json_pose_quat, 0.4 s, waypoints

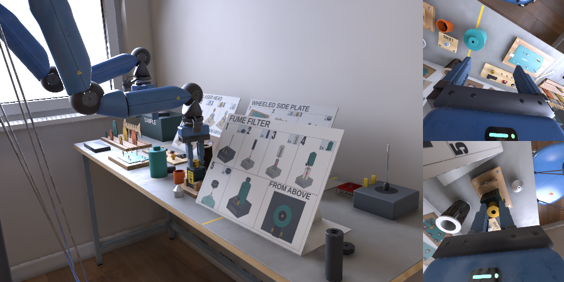R 444 -366 865, 0 0 -100, -88 47 0, 26. L 505 -53 991, 0 0 -100, 0 100 0, 94. Base. Camera -408 -1196 1208, 73 65 -23, 65 -76 -5
{"right": {"position": [0.444, -0.366, 0.865], "rotation": [0.001, 0.517, -0.856, 0.000], "gripper": 0.026}, "left": {"position": [0.505, -0.053, 0.991], "rotation": [0.000, 0.000, 1.000, 0.000], "gripper": 0.094}, "base": [0.000, 0.000, 0.000]}

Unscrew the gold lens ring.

{"right": {"rotation": [0.001, 0.587, -0.810, 0.000], "gripper": 0.041}, "left": {"position": [0.506, -0.053, 0.990]}}
